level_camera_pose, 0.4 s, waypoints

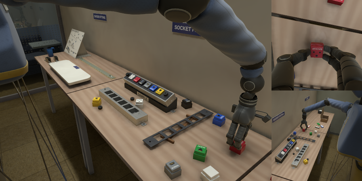R 409 566 665, 0 100 0, -75 0 -66, 35, tips 0 -29 176, 15 29 178, -15 29 178. Base. Camera 1396, -2 43 90, 100 4 0
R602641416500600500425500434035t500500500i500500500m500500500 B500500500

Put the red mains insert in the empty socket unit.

R602635416502600500425502434020t500513496i500490498m500490498
